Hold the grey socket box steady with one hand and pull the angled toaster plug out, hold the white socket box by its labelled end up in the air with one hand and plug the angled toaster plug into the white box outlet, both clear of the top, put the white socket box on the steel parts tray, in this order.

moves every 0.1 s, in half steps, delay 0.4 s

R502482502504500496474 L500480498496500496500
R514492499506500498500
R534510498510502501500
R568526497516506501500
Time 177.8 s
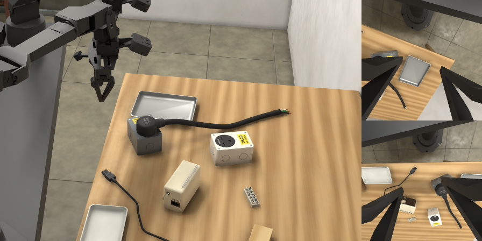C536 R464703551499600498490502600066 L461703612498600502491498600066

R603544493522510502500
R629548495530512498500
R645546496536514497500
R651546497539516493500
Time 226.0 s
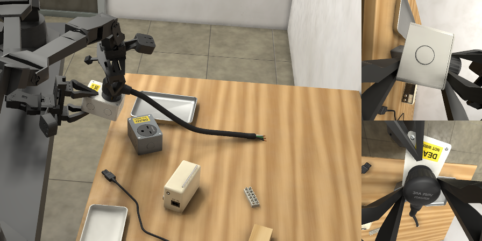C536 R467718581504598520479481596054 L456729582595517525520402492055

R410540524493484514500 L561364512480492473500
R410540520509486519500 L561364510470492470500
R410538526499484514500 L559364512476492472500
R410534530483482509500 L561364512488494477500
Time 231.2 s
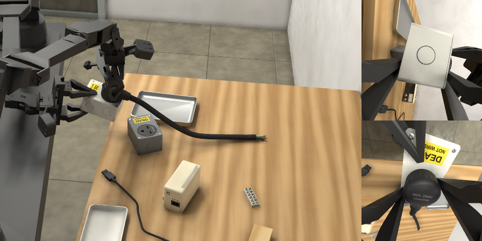C536 R466722581504598517480484597054 L455729581596517525519402491055

R408532528491484511500 L565368513480492475500
R410534524503486514500 L565368513472492472500
R408532526497484512500 L565368513478492474500
R408532530483482509500 L565368513486492477500
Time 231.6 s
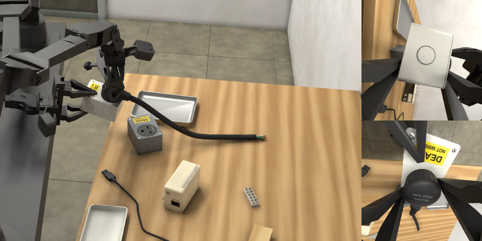C536 R466723581503598520480481596054 L455729581595517525519402492055

R410532528489484511500 L565368513482492475500
R410532524503486514500 L565370513474492472500
R410530526497484512500 L565368513480492475500
R408528530481482509500 L563368512488492477500
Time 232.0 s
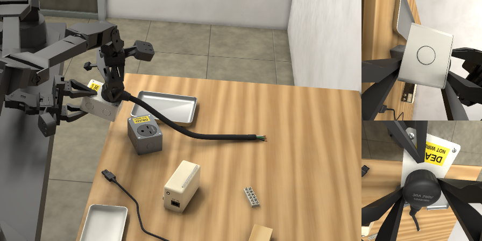C536 R466723581503598520480481596054 L455729581595517525519402492055

R408528530481482509500 L563368512486492477500
R408528526491484509500 L565368513482492475500
R408528526499484512500 L565370513480492475500
R408528526501484512500
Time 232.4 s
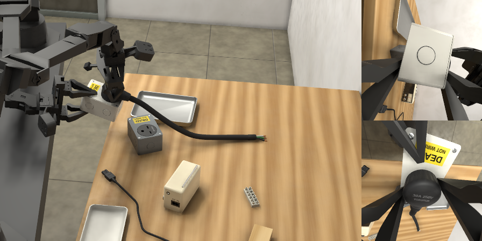C536 R466723581503598519480482596054 L455729581595517525519402492055

hold
hold
R430512521499488510500 L552390506481494479500
R453496517504492506500 L538412501483496483500
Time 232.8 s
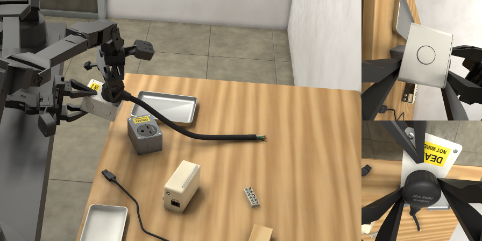C536 R466723581504599516479485597054 L455729581595517525519402491055

R479476513508496503500 L524434498487498489500
R505460508510500497500 L510454495490500493500
R522446506512502495500 L501468492492502495500
R534436502515504491500 L495480492492502497500
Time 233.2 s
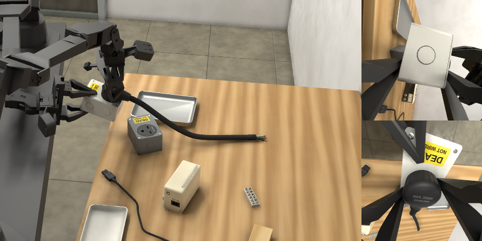C536 R466723581504598518480484597054 L455729581595517525519402491055

R536434501 L493482491494502500500
R534436502 L493482491
R522444506513502493500 L499472492492502497500
R511454509512500495500 L504462494490500495500
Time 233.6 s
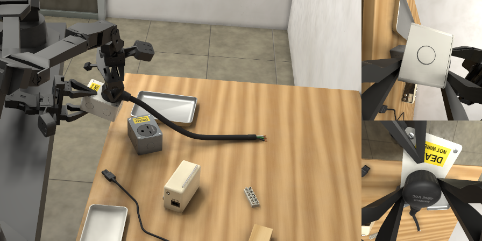C536 R466723581504598518480483597054 L455729581596516524519402491055

R507456509510500495500 L506460494
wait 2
L505462492490500495511
R506456506510502497500 L501464490492502495500
R506452504 L499470490494502496500
R506450504510502495500 L497476490
R512454507 L495480490496500498500
R517458509 L491482489
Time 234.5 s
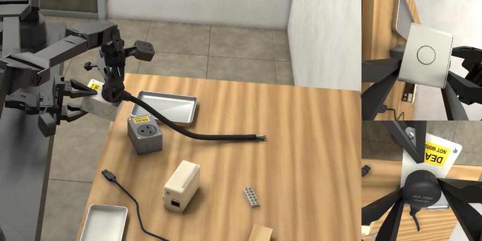C536 R466723581503598518480483596054 L455728581596516524519402491060

R527460512 L483482489
R537460515 L473482488
R547464517 L465472485494502498500
R553466518510504497500 L461464483492504499500
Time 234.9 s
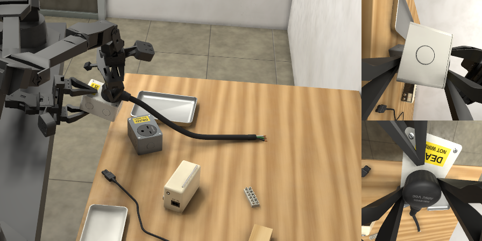C536 R466723581503598518480483597054 L456728581596516524518402491066

R551464514510508495500 L461452485484510499500
R543458509511514493500 L461442487476516500500
R530440504513522491500 L463430491464526505500
R518424503513530489500 L466426494455532509500
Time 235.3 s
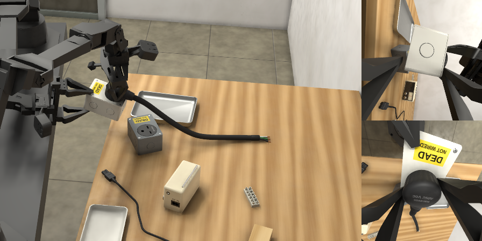C536 R469723582504598518480483596054 L452728580596516524518402491066

R512418501515536489500 L472426498451536513500
R512412499515538487500 L479430507451534517500
R510406497517538485500 L489432515450532521500
R508410495515538487500 L494434522450530525500
